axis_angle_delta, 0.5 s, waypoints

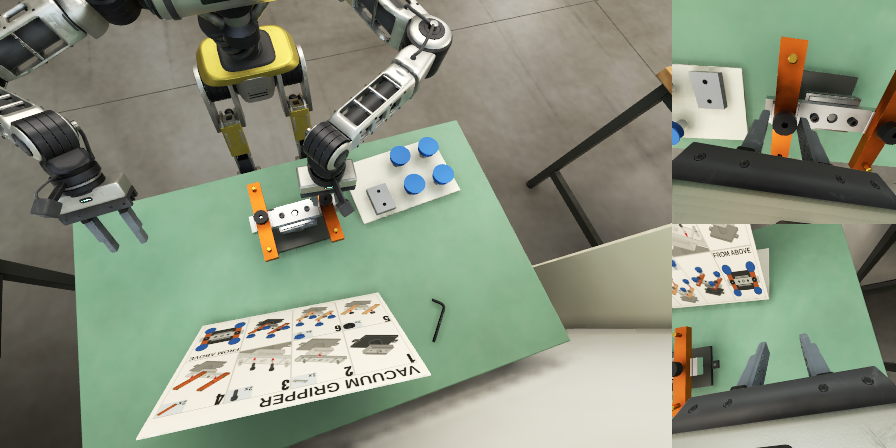R 491 -318 187, 58 2 -82, 4 -100 0, 43. L 491 79 124, 0 0 -100, -11 -99 0, 39. Base. Camera 758 -6 762, -30 13 -94, 30 95 4

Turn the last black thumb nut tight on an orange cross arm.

right position: 0.0 0.0 0.0
left position: 0.0 0.0 0.0; rotation: 0.00 0.00 1.00 59.7; gripper: 0.0
base: 0.0 0.0 0.0
